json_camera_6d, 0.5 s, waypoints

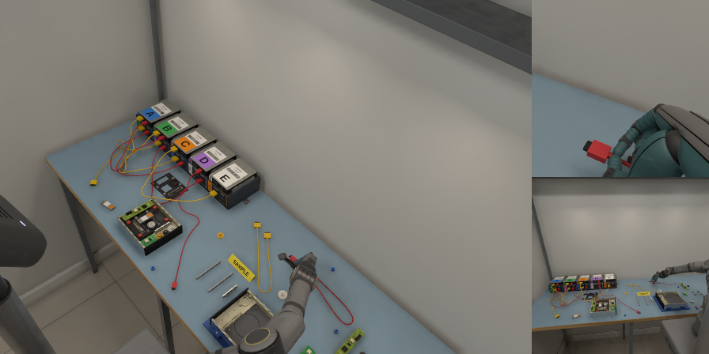R 103 281 1368, -41 28 87, 77 -41 49, 0, tips 15 30 91, 16 42 92, 6 37 54. Base. Camera 1203, 10 -69 -72
{"arm": {"position": [0.103, 0.281, 1.368], "rotation": [-0.495, -0.867, 0.048, 0.768, -0.411, 0.491], "gripper": 0.000, "thumb": [0.015, 0.030, 0.091], "index": [0.016, 0.042, 0.092], "middle": [0.006, 0.037, 0.054]}, "base": [0.000, 0.000, 0.000]}

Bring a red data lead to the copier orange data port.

{"arm": {"position": [0.162, 0.252, 1.265], "rotation": [-0.297, -0.909, -0.291, 0.762, -0.410, 0.502], "gripper": 0.000, "thumb": [0.015, 0.035, 0.089], "index": [0.017, 0.037, 0.089], "middle": [0.005, 0.037, 0.054]}, "base": [0.000, 0.000, 0.000]}
